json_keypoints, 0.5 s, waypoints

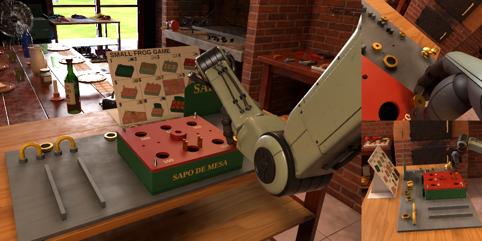R 678 -99 114, 0 0 -100, 28 -96 0, 24, tips 19 33 149, 31 76 150, 7 75 150, -14 52 67. Base. Camera -85 308 522, 88 -27 -39, -28 -96 3
{"arm": {"points": [677.7, -99.4, 233.7, 671.4, -78.2, 113.7, 683.6, -120.4, 113.7], "thumb": [18.9, 32.8, 148.7], "index": [30.6, 76.4, 149.8], "middle": [7.2, 75.3, 149.8], "ring": [-14.2, 51.6, 67.4]}, "base": [0.0, 0.0, 0.000]}

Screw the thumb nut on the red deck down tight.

{"arm": {"points": [676.5, -99.2, 233.4, 655.6, -86.8, 113.3, 698.2, -112.4, 113.5], "thumb": [19.1, 31.0, 148.7], "index": [30.6, 80.0, 149.8], "middle": [7.2, 79.8, 149.8], "ring": [-13.7, 50.3, 73.9]}}
